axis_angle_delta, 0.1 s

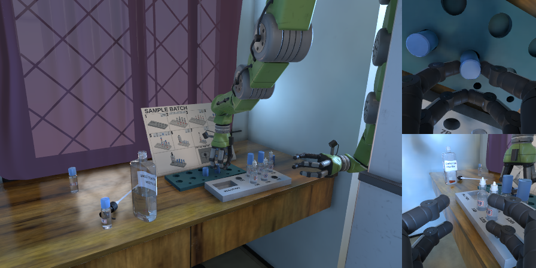R 296 -124 850, 34 94 0, 94 -34 0, 43, tips 19 -29 146, 18 29 146, -18 29 146, -18 -29 146. L 535 61 794, 0 0 -100, 45 -89 1, 16, tips 18 17 145, 18 -15 144, -18 -5 141, -18 4 140. Base. Camera -347 646 1206, 85 -47 -25, -48 -88 1

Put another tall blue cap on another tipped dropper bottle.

right position: 0.0 0.0 0.0; thumb: 0.0 -0.1 0.0; index: 0.0 0.0 0.0; middle: 0.0 0.0 0.0; ring: 0.0 0.0 0.0
left position: -0.3 -0.1 2.2; rotation: 0.01 0.01 1.00 2.5; gripper: 0.1; thumb: 0.0 -2.8 -1.5; index: 0.0 3.8 -2.2; middle: 0.0 2.7 -1.7; ring: 0.0 -2.7 -1.7
base: 0.0 0.0 0.0
